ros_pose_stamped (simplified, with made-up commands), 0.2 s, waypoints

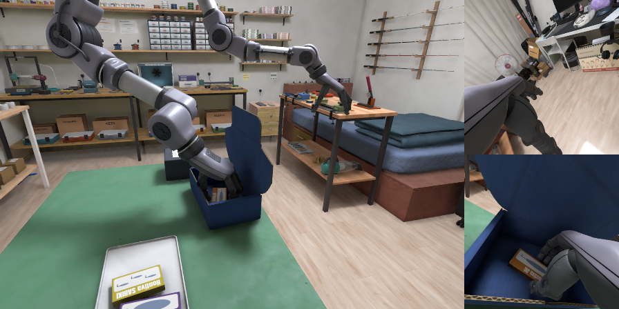R 292 -310 23, 0 1 -100, 97 23 1, 43, tips 15 18 125, 23 75 125, 5 76 125, -13 76 122, -34 76 109. L 600 165 163, 0 0 -100, -100 0 0, 96, tips 15 12 123, 26 -105 124, 5 -106 125, -16 -106 122, -40 -102 103. Base. Camera 447 -854 358, -20 91 -36, 98 22 0
right_pose: {position: {x: 0.2921, y: -0.3097, z: 0.0226}, orientation: {x: -0.619, y: -0.785, z: -0.004, w: 0.001}}
right_gripper: {position: 0.0426}
right_thumb: {thumb_x: 0.0154, thumb_y: 0.0180, thumb_z: 0.1245}
right_index: {index_x: 0.0231, index_y: 0.0755, index_z: 0.1251}
right_middle: {middle_x: 0.0050, middle_y: 0.0758, middle_z: 0.1254}
right_ring: {ring_x: -0.0133, ring_y: 0.0757, ring_z: 0.1217}
right_little: {little_x: -0.0342, little_y: 0.0762, little_z: 0.1092}
left_pose: {position: {x: 0.6004, y: 0.1654, z: 0.1628}, orientation: {x: -0.707, y: 0.707, z: 0.000, w: 0.000}}
left_gripper: {position: 0.0960}
left_thumb: {thumb_x: 0.0150, thumb_y: 0.0120, thumb_z: 0.1231}
left_index: {index_x: 0.0259, index_y: -0.1054, index_z: 0.1244}
left_middle: {middle_x: 0.0050, middle_y: -0.1062, middle_z: 0.1253}
left_ring: {ring_x: -0.0161, ring_y: -0.1063, ring_z: 0.1217}
left_little: {little_x: -0.0397, little_y: -0.1020, little_z: 0.1032}
base: {forward: 0.0000, left: 0.0000, turn_left: 0.000}

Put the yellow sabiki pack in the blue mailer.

right_pose: {position: {x: 0.2922, y: -0.3102, z: 0.0486}, orientation: {x: -0.619, y: -0.785, z: -0.004, w: 0.001}}
right_gripper: {position: 0.0525}
right_thumb: {thumb_x: 0.0154, thumb_y: 0.0136, thumb_z: 0.1245}
right_index: {index_x: 0.0240, index_y: 0.0811, index_z: 0.1251}
right_middle: {middle_x: 0.0050, middle_y: 0.0807, middle_z: 0.1254}
right_ring: {ring_x: -0.0133, ring_y: 0.0800, ring_z: 0.1217}
right_little: {little_x: -0.0351, little_y: 0.0802, little_z: 0.1092}
left_pose: {position: {x: 0.6003, y: 0.1653, z: 0.1628}, orientation: {x: -0.707, y: 0.707, z: 0.000, w: 0.000}}
base: {forward: -0.0001, left: 0.0002, turn_left: 0.000}
